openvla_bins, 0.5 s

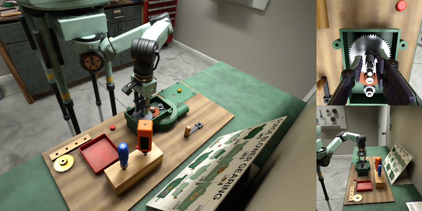R -61 13 708, -8 73 67, -68 -54 51, 24. Camera 623, 8 -73 -68

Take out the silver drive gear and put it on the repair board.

128 128 128 128 128 128 0
